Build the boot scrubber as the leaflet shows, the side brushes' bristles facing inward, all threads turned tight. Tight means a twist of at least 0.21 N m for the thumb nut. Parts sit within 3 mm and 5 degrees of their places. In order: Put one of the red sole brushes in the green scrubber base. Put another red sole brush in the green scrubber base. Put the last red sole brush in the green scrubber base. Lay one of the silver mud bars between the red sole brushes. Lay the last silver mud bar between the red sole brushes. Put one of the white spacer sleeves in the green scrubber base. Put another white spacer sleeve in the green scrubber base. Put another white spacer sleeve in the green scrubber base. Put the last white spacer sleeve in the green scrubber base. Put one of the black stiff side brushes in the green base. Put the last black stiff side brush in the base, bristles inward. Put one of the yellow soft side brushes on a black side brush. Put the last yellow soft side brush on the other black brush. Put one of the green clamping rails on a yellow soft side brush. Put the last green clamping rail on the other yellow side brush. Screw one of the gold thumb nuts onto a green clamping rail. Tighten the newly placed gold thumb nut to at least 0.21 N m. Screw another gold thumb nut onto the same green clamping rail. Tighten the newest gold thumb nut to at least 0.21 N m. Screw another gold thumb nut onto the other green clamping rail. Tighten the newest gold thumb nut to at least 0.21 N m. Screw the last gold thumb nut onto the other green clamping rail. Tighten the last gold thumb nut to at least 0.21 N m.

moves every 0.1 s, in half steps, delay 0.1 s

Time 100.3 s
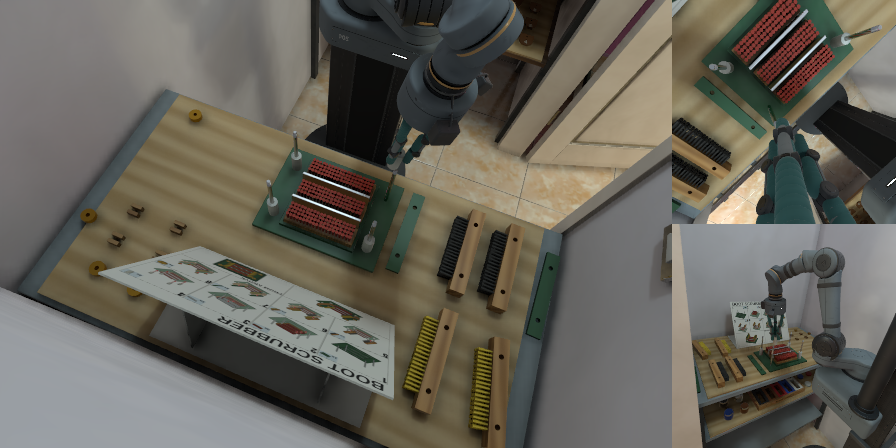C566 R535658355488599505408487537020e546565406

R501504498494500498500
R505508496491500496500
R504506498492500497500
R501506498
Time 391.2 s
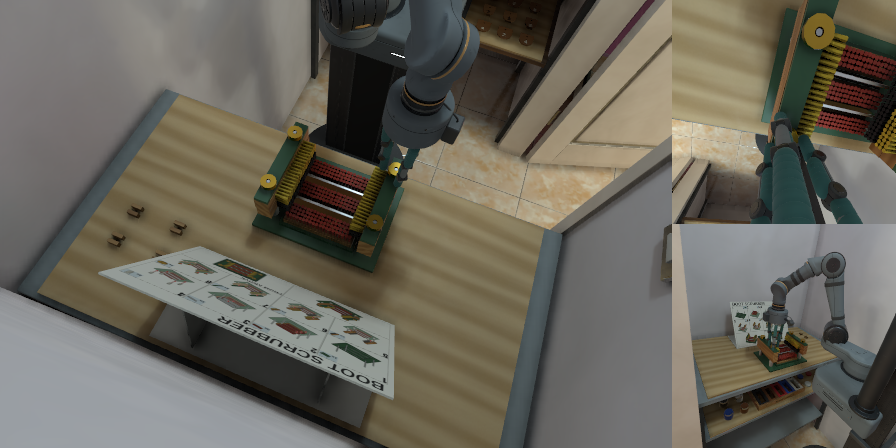C566 R536671354500600500431500428035e519566401

R500500500500398500500
R500500500502398501500
R500502500502398501500
R500500500501406498500
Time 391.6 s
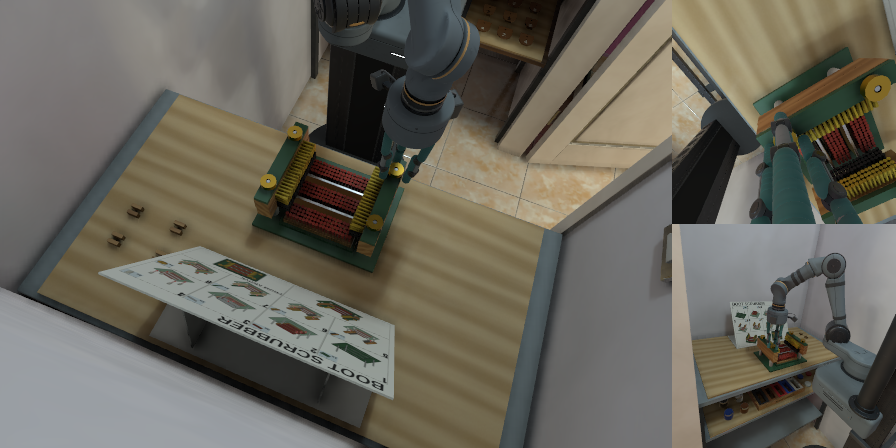C566 R536671354499600500512500401035e517566401

R500500500501442498500
hold
R500500500500498500500
R500500500500500500485
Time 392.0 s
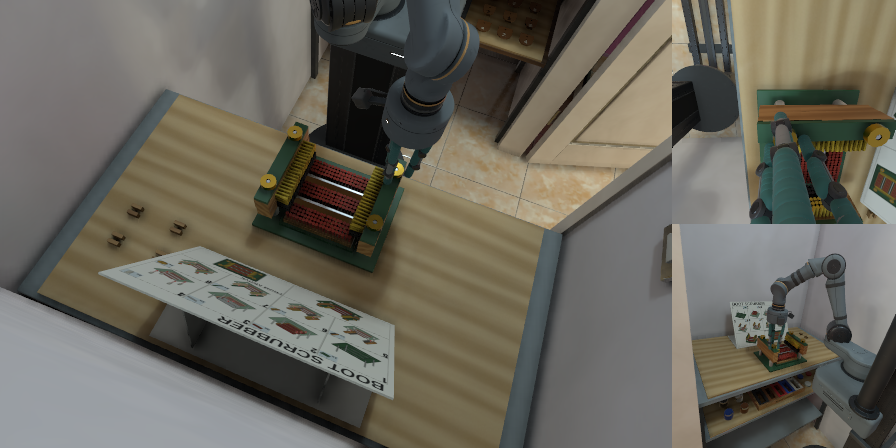C566 R536671354500600500537500407035e517567401

hold
R500500500
hold
hold
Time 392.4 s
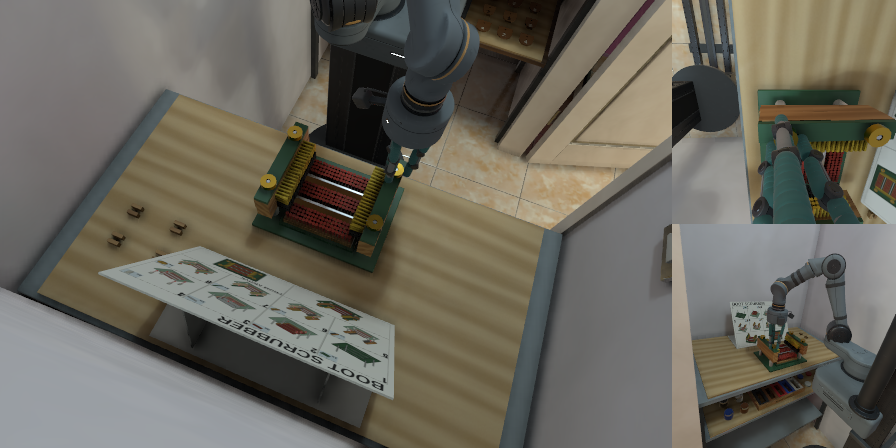C566 R536671355500600500537500407028e517567401

hold
R499500497500508500500
R499500497499544502504
R499500497499584502500
